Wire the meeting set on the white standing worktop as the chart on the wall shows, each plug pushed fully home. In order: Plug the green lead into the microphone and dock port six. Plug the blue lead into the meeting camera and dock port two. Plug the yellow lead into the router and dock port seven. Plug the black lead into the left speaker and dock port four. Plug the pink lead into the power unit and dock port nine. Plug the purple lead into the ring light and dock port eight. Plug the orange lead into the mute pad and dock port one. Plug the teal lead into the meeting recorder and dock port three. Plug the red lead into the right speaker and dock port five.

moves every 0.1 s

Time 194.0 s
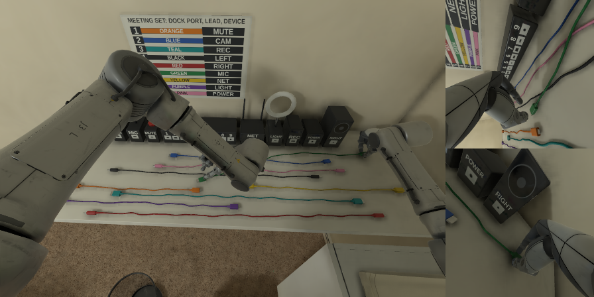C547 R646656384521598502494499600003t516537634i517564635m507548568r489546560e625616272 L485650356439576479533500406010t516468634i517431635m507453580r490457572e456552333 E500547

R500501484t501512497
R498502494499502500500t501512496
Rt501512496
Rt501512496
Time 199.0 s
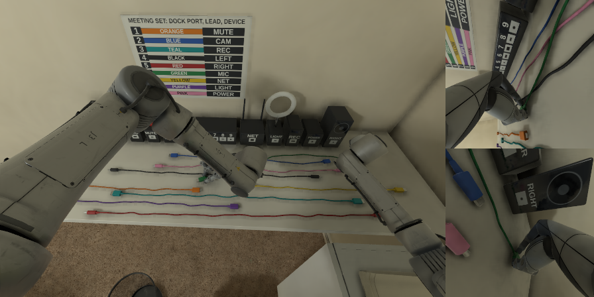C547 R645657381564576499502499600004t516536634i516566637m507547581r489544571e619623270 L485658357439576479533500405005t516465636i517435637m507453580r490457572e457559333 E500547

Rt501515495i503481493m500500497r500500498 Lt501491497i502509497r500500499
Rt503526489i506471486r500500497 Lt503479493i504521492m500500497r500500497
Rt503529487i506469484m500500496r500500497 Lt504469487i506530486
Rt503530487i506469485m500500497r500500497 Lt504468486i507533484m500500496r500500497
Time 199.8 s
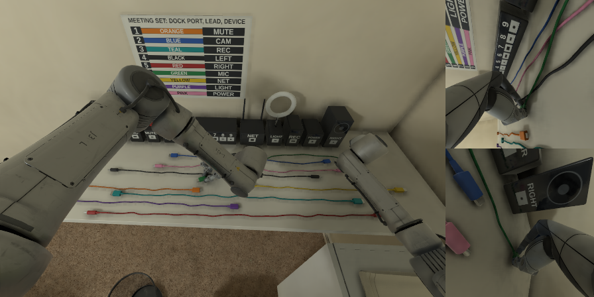C547 R645657381564577499502500600001t517538634i517564636m507548573r489544564e619623269 L485657356439576479533500405001t516462635i517436636m507452574r490457565e457559332 E500547

R497485498t503529488i506468485m500500497r500501497 L500486499t504469486m500500497r500499497
R492475498500499500500t502522492i504475490m500500497r500501497 L501476500500501500500t503471488i506530486m500500497r500499497
R480468496500496500500t501513496i502483494m500500497 L495470502500506500500t502480492i504522491m500500497r500499497e492473502
R467468494500493500500t501513496i502484495m500500497r500501498 L487469505500512500500t501485495i503517494m500500497
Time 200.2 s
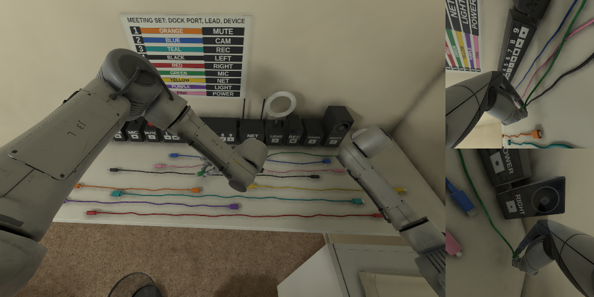C547 R639647380564577501498500600002t516537634i517563636m507548570r489546561e620622269 L484648357438577483527500404002t516462635i517436636m507452570r490455561e455552333 E500547

R454478493500489499500t502517494i502482493m500501498r500501499 L479478507500516500500t501485495m500500497r499499499
R446489494500486499500t502521493i504479492e497503497 L473489507500518500500t501482494i503519493m500499498r499498499
R443496494499485500500t503523491i504476490m500501499e496504498 L471497507500519500500t502479493i504522492
R443498494499485501500t503526489i504473488e494504499 L471498507500519500500t502476491i504524490
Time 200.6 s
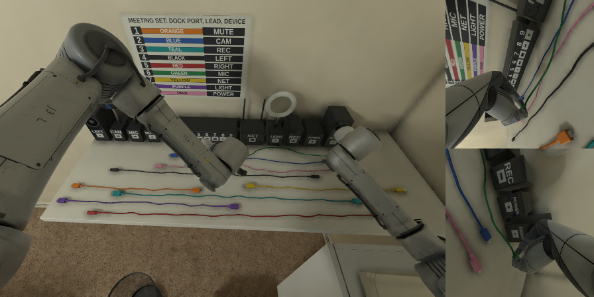C547 R618643378563576514479500598003t516537634i517563636m507549568r489546560e621623267 L474644361435576500501500400003t516463635i518436636m507451568r489454560e444542334 E500547

R443499493499484501500t504529488i505471486 L471498506500518500500t503473489i505527488
R443498493500484500500t504530487i506469485 L470497505500519500500t503470488i502530486e458495496
R443498493500484500500t504530487 L469498505500519499500t504468486i501532484e451500494
R443498494500484500500t504530487 L469499506500519499500t504467486e445504491
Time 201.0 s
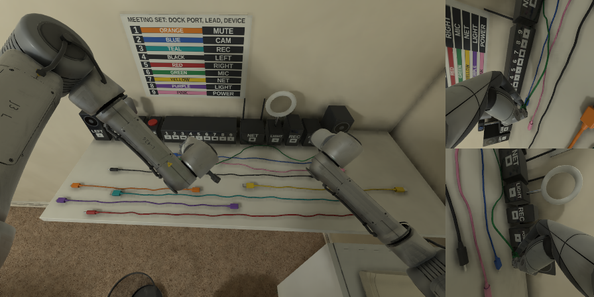C547 R595643376559576527458500591002t516537634i517563636m507549568r489546560e618626267 L462643365438576517474500403002t516462635i517437636m507451568r489453560e427539332 E500547

R443497496500484501500t504530487 L469498507500519499500t505467485e442506487
R443499496500484501500t504530487 L469499507500519500500t504467486e441509483
R444497497500484501500t504530487 L469498507500519500500t504467486e442507479
R444498497500484500500t504530487 L469498507500519500500t504467486e443506475
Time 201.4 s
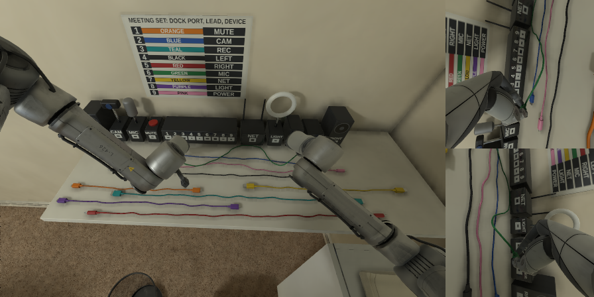C547 R572642376551576540438500579002t516537634i517563636m507549568r489546560e614628270 L451642369444576533449500414002t516462635i517437636m507451568r489453560e405541325 E500547

R444498497499484500500t504530487 L469498507500519499500t504467486e445506471
R444498498500484501500t504530487 L469499507500519499500t504467486e447505468
R445498499500484501500t504530487 L469499508500519499500t504467486e450508465
R446498500500484501500t504530486 L469499508500519499500t504467486e455508464
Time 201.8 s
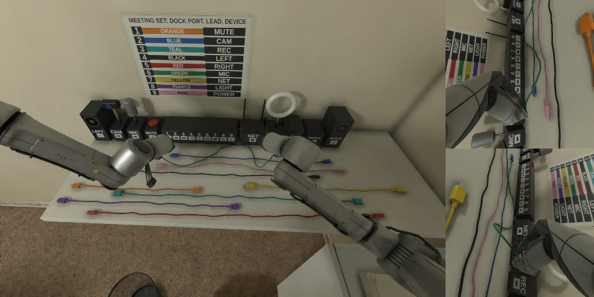C547 R549642376541576550422500563002t516537634i517563636m507549568r489546560e608629277 L439642372455577546428499431002t516462635i517437636m507451568r489453560e384543313 E500547

R445499501500484501500t504530486 L469498508500519499500t504467486e457507462
R446499502500484500500t504530487 L469498508501520499500t504467486
R446499502500484500500t504529487 L469498509501520499500t504467486
R447499503500484501500t504529487 L470499508500519499500t504467486
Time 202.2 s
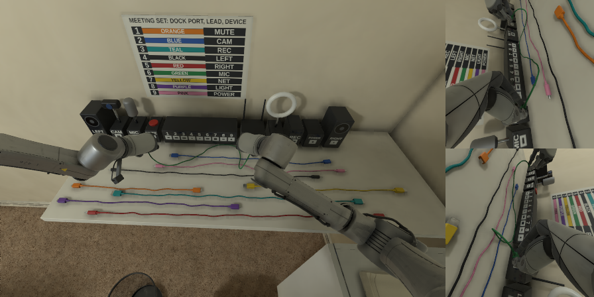C547 R526642377529576558410501544002t516538634i517563636m507549568r489546560e600628285 L428642376470576558411500454002t516462635i517437636m507451568r489453560e368546298 E500547

R449499503499485501500t504530487 L471499508499518499500t504467486
R452499503499485501500t504530487 L473500508499517500500t504467486
R452499503500485501500t505530487 L471500509500517500500t504467486
R450499503500485501500t505530487 L469499509500518500500t504467486
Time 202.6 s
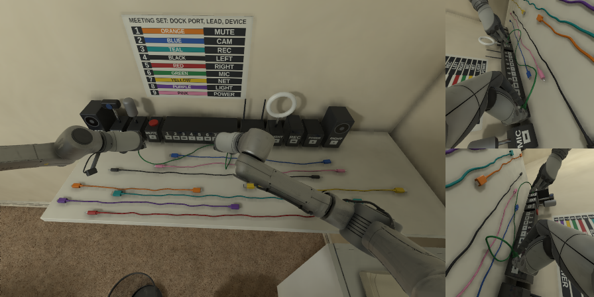C547 R507642379518576562404501527002t516538634i517563636m507549568r489546560e591625295 L419642379483577562403499475002t516462635i517437636m507451568r489453560e359559283 E500547

R449501506500485501500t505530487 L466500511500518500500t504467486
R451503510500485501500t505530487 L469503516500518499500t504467486
R463509515500488501500t505530487 L478509520500514499500t504467486
R479514520500492501500t505530487 L487514523501510499500t504467486
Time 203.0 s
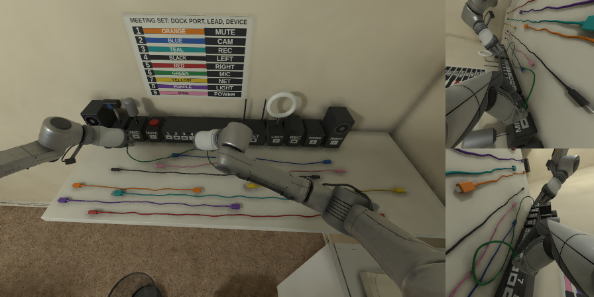C547 R486645384505576564400501506002t516538634i517563636m507549568r489546560e581620304 L407645387501577564400500501002t516462635i517437636m507451568r489453560e360576278 E500547

R492515519t505530487 L496514520t504467486
R499512515t505530487 L500511514500501501500t504470488i506529487
R502508509t505530487 L501506508t504469487i506530486
R503505505t504525490i504474489 L501504505t503477492i504522491m500500499
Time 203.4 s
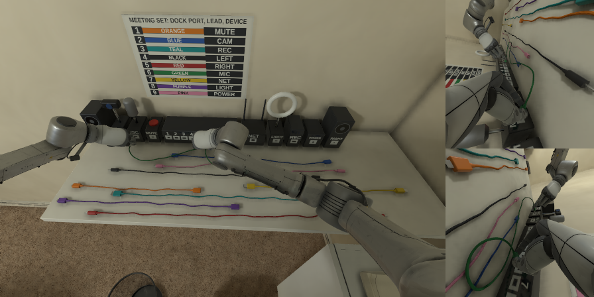C547 R484649389503577564400501504002t516538634i517563636m507549568r489546560e577619306 L406649392503577564400500504002t516462635i517437636m507451568r489453560e364582283 E500547

R502503503t503517494i503482493 L502502503t502484495i503516494
Rt503514496i501485495 Lt502484495
hold
Lt502483494
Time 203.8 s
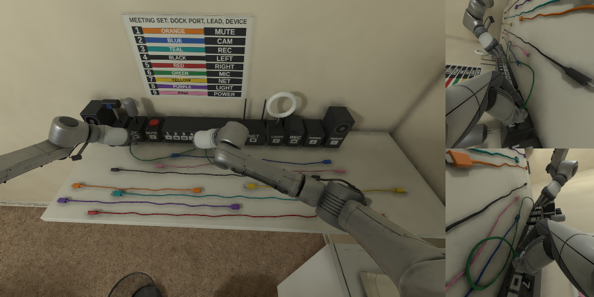C547 R484650390503576564400500504003t516537634i517564636m507549567r489546560e577619306 L406650393502577564400500504003t516463635i517437636m507451567r489453560e365583285 E500547

Rt504515495
hold
hold
hold
R502499499
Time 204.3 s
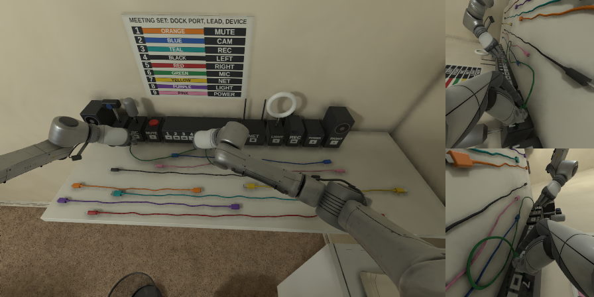C547 R484650391503576564400500504003t516537634i517564636m507549567r489546560e577619306 L406650393502577564400500504003t516463635i517436636m507451567r489453560e365583285 E500547

R503500499 L502498499
R503500499
hold
hold
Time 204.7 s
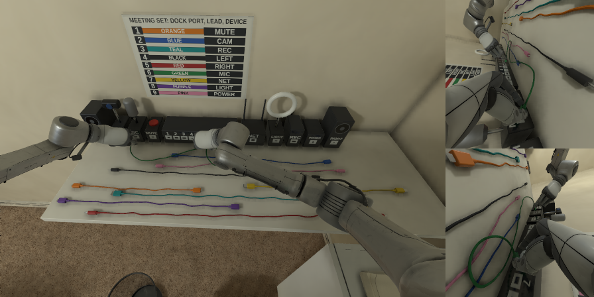C547 R485651391503576564400500504003t516537634i517564636m507549567r489546560e577619306 L406650394502577564400500504003t516463635i517436636m507451567r489453560e365583285 E500547

hold
R502498501500498504500 L502499499501499499500
R503498502501496507500 L503499500501497498500
R503498503501497506500t504515495i503483494 L503499501
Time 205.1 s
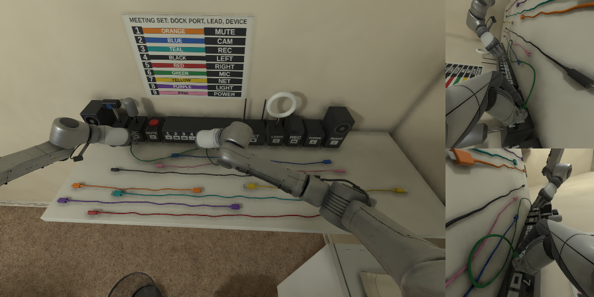C547 R485650391497576565400495501003t516537634i517564636m507549567r489546560e579618306 L407650394502576565400502501003t516463635i517436636m507451567r489453560e365584284 E500547

R502499503500499503500t504514495i503485494 L502498502
R501499503t504514495 L501498503
R501499502t504514496i502485495 L501499503
R501498502 L501499502
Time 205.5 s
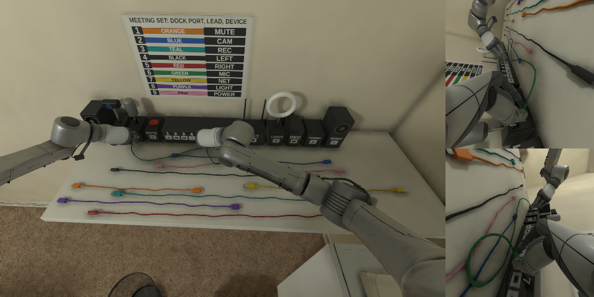C547 R485650393495576565400493501003t516537634i517564636m507549567r489546560e580618306 L407650395502576565400502501003t516463635i517436636m507451567r489453560e366584285 E500547

R501498502 L501499501
R501499501 L501498501
Lt503482494i502518493
Rt504516495i503483494 Lt504479493i503521492m500500501
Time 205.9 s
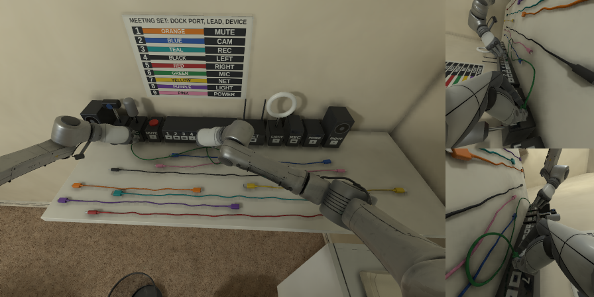C547 R485650394495576565400493501003t516537634i517564636m507549567r489546560e579617307 L406650396502576565400502501003t516463635i517437636m507451567r489453560e366584286 E500547

Rt504519493i503480492 Lt504476491i504524490
Rt504522492i504477491 Lt504473489i505527488
R501499500t506528488i506471487 Lt506466485i505534483
Rt506532485i507467484 L502499501t506467485
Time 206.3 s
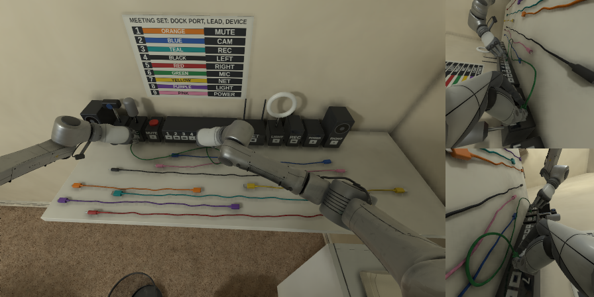C547 R485650394495576565400493501002t516538634i517564636m507549567r489546560e579617307 L407650396502576565400502501002t516462634i518437636m507451568r489453560e367584286 E500547

R501499500t506533484i507466483 L501499503t505472489i503528487m500500499
R501499502t505527488i505471487 L500499504t506468486i506531485
R501500503t504519493i504479492m500500499 L500500505t506465484i506533483
R501501504t504516494i503481493 L500501506t507463483i507535482
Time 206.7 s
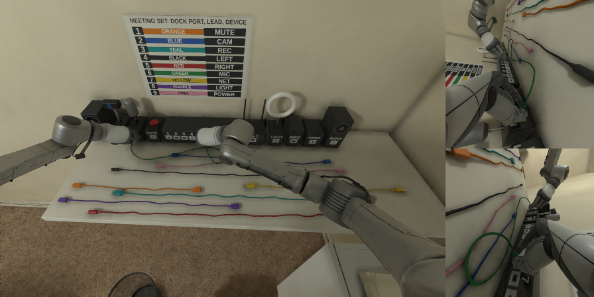C547 R485650395495576565400493501002t517538633i519564636m507549567r489546560e579617308 L407650397502576565400502502002t516463635i517437636m507451567r489453560e367585288 E500547

R501501504t504520493i502477491 L500501507t507463483
R501501505t505523491i503474489m500500501 L500500508t506464483
Rt505527489i505471487 L500500509
R502503506t506530487i507469485 L500501510t504464483
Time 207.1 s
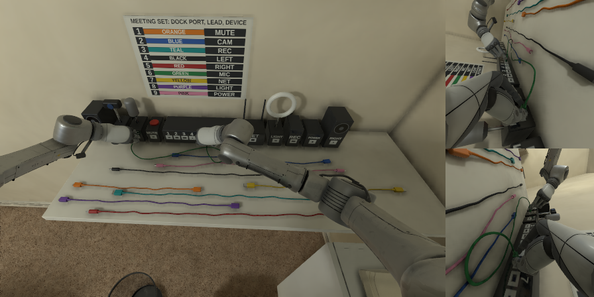C547 R485650396495576565400493501002t517538633i518564636m507549567r489546560e578617310 L406650398502577564400502502002t516462634i518437636m507451567r489453560e368585290 E500547

R502503507t506533484i507465482 L500501511t504464483
R502503508t506533485 L500501512t504464483
R502503508t506532485 L500501513501499500500t504464483
R502503509t506532485 L500502514t504464483
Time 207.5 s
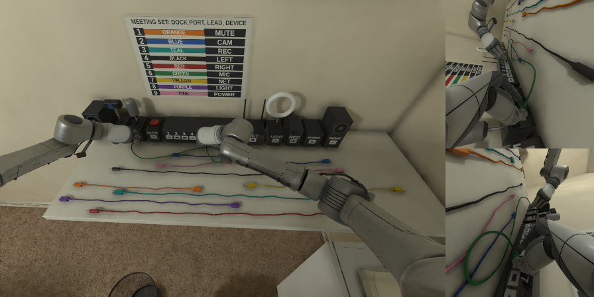C547 R485650398495576565400493501002t517539633i517564636m507549568r489546560e578616311 L406650400502576565400502502002t516462634i518437636m507451567r489453560e369586292 E500547

R503503510 L500502515t504464483
R503503509 L500503511t505464483
R504501508t503532486i507465482 Lt505464483
R504502509t503532486 L501500500t504465483
